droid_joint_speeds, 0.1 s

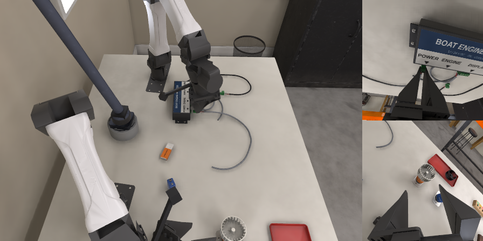R joints -52 -22 146 43 39 66, 293 -343 915, 71 36 -61, 70 -48 53, 75. L joints 50 -1 125 47 106 56, 242 103 835, 31 5 -95, -14 99 1, 9. Camera 277 -541 1524, -9 64 -76, 99 15 1

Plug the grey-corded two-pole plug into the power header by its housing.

[0.00, 0.00, 0.00, 0.00, 0.00, 0.00, 0.00, 0.07, -0.04, 0.04, 0.00, 0.00, 0.00, 0.94]
